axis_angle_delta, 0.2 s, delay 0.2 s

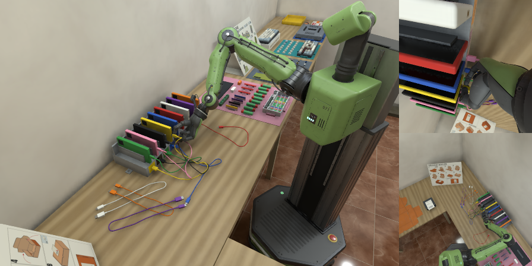R 550 -364 88, 100 5 -2, -2 7 -100, 2, tips 18 33 107, 20 55 109, 7 45 63, -10 43 56. Base. Camera 895 421 789, -40 -66 -63, -84 54 -2

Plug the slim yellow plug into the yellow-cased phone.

position: 0.2 -0.3 0.0; rotation: -0.46 -0.88 -0.13 0.1; gripper: 0.1; thumb: 0.1 1.0 -0.6; index: 0.1 -1.1 -0.7; middle: 0.0 0.0 0.0; ring: 0.0 0.0 -0.1
base: 0.0 0.0 0.0
